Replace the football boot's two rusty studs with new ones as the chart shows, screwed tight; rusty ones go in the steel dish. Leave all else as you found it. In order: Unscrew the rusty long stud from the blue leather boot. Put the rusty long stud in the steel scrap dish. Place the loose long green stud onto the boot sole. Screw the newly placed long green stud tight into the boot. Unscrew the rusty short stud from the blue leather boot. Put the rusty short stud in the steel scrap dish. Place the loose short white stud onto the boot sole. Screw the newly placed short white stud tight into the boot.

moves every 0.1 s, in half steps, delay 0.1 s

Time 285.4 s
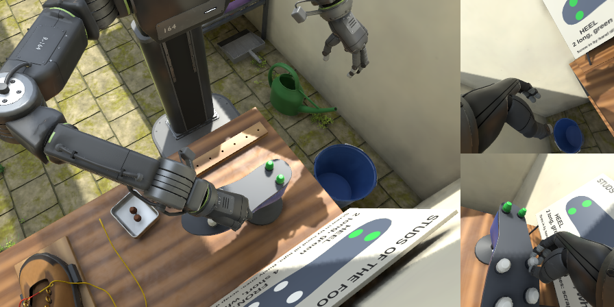C564 R494666298498600500598502479009t511530603i521553605m505550604r492534551l482533545e404609329 L555644377500600500424500565053t513493604i520428606m505428605r492466555l482467550e576584457

R502496504498628496500t504515494m500496498r499500498
R502496502496634498500t504514495i498490497m500497499r499501498l500501499
R502496500496640498500t504513496e590478500
R502498500496642498500t504517494i498489497m501495498e615470508
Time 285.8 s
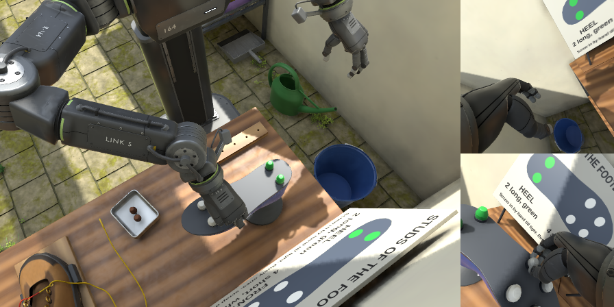C564 R494666299499600502565502424010t512529603i520553605m504551604r492534549l482534544e409600330 L555644376500600500424500565053t513493604i520428606m505428605r492466555l482467550e576584457

R502498500496642500500r500501499l500501499e639448525
R500498500496638502500t503514496i498493498m500497499e650440542
R500496500496618502500t502505499i499498499m499499500e635454546
R500496498496586502500t501500500i500501500m499501500r500499501l500499501e598472539
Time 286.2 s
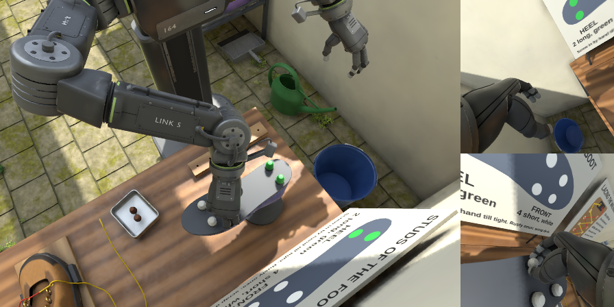C564 R495666299501600502478502402011t511528604i521551605m505550604r491535547l482535543e430593333 L555644377500600500424500565053t513493604i520428606m505428605r492466555l482467550e576584456

R498496498496512500500t501499500i500502500m500501500
R496496498498438500500t501498500i500503500m500502500e464474501
R496498500500386500500t501498500i500503500m500502500e406494478
R496500502500366500500i500503500e368538460
